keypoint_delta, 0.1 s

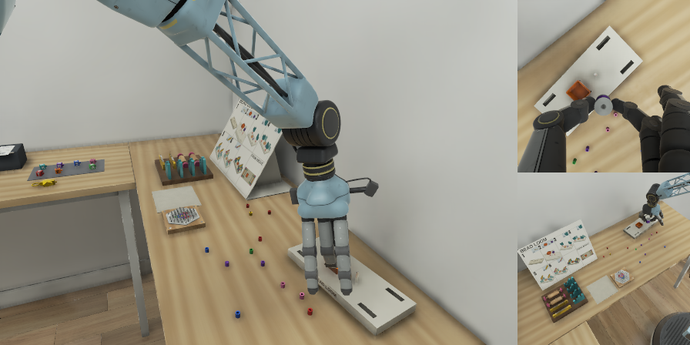R 165 423 566, 24 97 -7, -29 0 -96, 24, tips 0 -25 175, 30 99 175, 0 22 177, -30 100 175. Base. Camera 529, 1 40 92, 100 -2 0

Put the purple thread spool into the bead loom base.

R547500504500498483507498512t500511496i500500500m500483494r500500500 B500500500
